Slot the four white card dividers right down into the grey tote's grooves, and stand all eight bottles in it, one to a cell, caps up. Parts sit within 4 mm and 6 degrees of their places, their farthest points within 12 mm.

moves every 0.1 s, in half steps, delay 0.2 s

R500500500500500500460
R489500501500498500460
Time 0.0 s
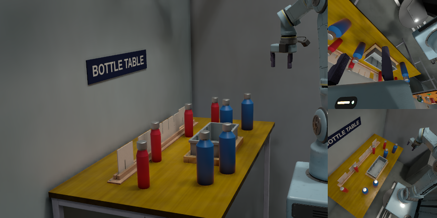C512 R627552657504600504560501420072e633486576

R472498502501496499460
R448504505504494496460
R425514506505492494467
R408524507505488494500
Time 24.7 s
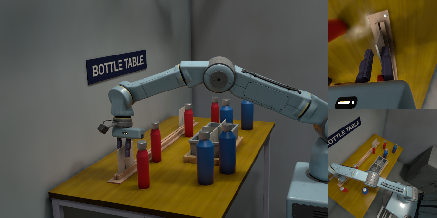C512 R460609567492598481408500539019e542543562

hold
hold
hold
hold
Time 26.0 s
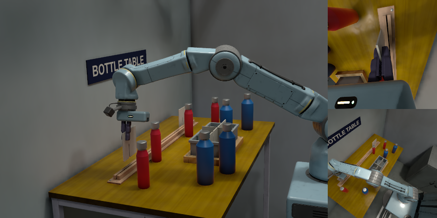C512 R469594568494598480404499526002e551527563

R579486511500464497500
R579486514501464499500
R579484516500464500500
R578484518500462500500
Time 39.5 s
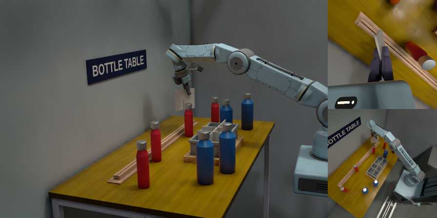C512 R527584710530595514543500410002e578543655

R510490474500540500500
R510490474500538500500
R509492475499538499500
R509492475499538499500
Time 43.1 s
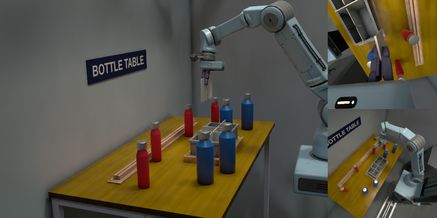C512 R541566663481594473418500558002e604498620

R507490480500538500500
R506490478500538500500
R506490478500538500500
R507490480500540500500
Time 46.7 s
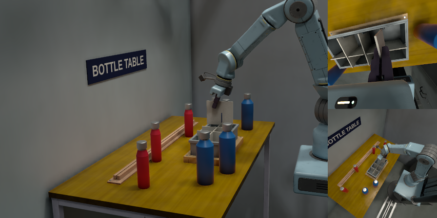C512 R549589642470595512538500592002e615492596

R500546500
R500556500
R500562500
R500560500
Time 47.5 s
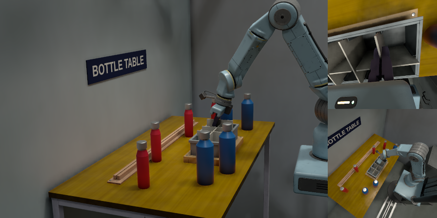C512 R549609642470595513538500592002e603498603

hold
hold
R500500500
hold
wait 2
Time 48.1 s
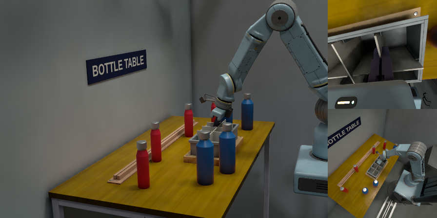C512 R549610642470594513538500592002e602498604

R500500500500500500513
hold
hold
hold
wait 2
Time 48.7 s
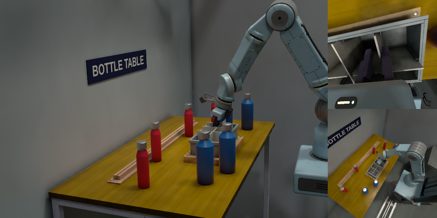C512 R549610642470594513538500592019e602498604

R500500506
R503494508
R503466508
R500434506500500500528
R488416516500496500500
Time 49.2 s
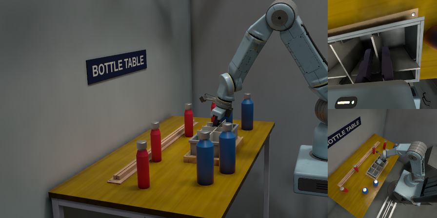C512 R549607643470595512538500592019e604497603

R476416535501492501500
R465430560502486504500
R456446576502482504500
R450464586500478506500
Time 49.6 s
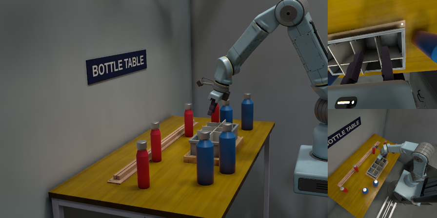C512 R545590651467594511532500595047e610494602

R445476588502478507500
R446482591502478507500
R447486589500476506500
R451492585500478506500
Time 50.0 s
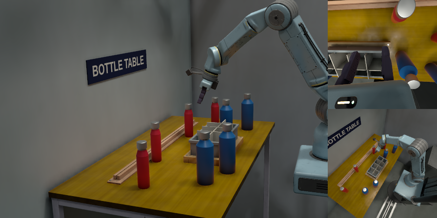C512 R533583670462592506517500599047e602499614

R456500576502482507500
R467510551500488506500
R482516529500492503500
R492512512
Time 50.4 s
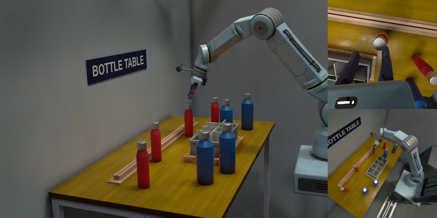C512 R524583685458591501503500600047e594507627

hold
hold
hold
hold
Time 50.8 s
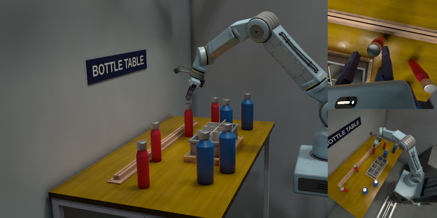C512 R523585687458591501502500600047e593508629

hold
R501500501
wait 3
R500516497
R500534494
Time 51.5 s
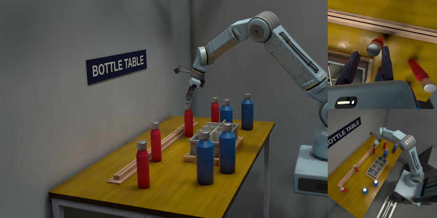C512 R523585687458591501502500600047e593508629

R500544494
R500542494
R498532493
R500522494
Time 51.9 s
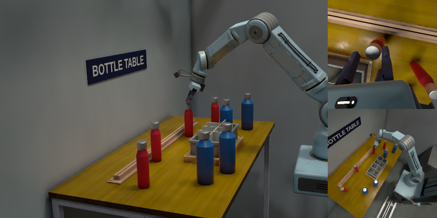C512 R523591686458591501502500600047e591510630

R501508496
R501502499
hold
R500500500500500500460
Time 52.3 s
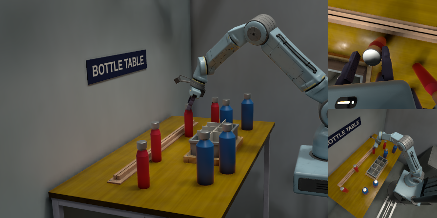C512 R523595685458591501502500600047e590511630

R500500500500500500460
R500500500500500500460
R500500500500500500466
hold
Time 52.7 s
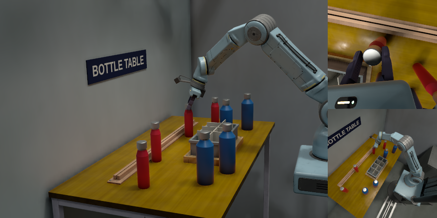C512 R523595685458591501502500600033e590511630

hold
hold
hold
R500478500
R501454499
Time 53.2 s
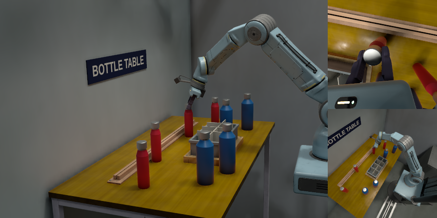C512 R523595685458591501502500600031e590511630

R508426488
R517410475
R530408454
R540420437
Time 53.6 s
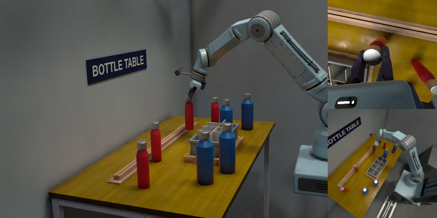C512 R525581682458591501502500600031e596505625

R548436425500502500500
R556454416
R560468409499502499500
R561480407499502499500
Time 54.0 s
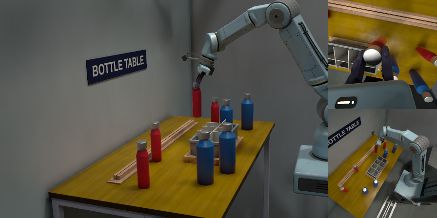C512 R535568667458591501502500600031e612494614

R561488405
R561490405500502500500
R559496410
R554502419499502499500
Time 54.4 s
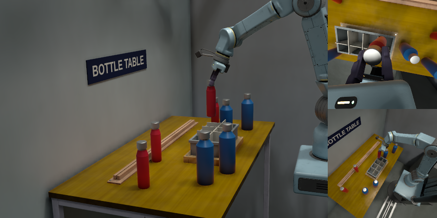C512 R548564647458591502503500600031e633486607

R538510443
R521516465
R508514485
hold
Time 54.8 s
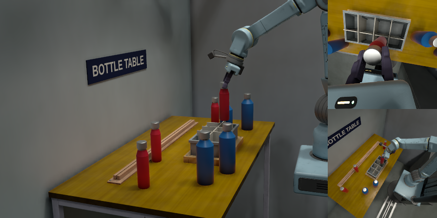C512 R557567634458591502504500600031e646484607

hold
R500498500
R500500500
R500514500
R500532500
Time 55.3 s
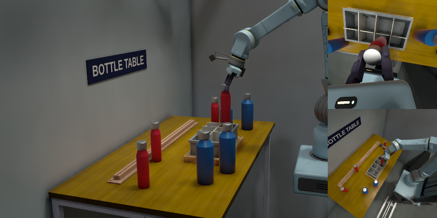C512 R557567633458591501504500600031e646484607

R500550500
R500564500
R500574500
R501576499
